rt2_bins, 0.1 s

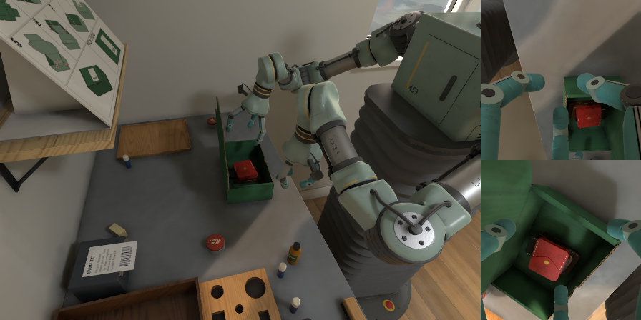R 534 -202 141, 30 1 -95, -95 -3 -30, 103, tips 0 -59 147, 52 30 147, -52 30 147. L 448 81 184, 5 -5 -100, 85 53 2, 39, tips 0 28 147, 24 -14 146, -24 -14 147. Base. Camera 660 548 696, -11 -73 -67, -99 13 2

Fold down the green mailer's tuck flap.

0 129 131 128 128 128 130 70 128 128 128 128 128 128 128 128 128 128 128 128 128 128 128 183 128 128 128 128 128 128 128 128 128 129 130 126
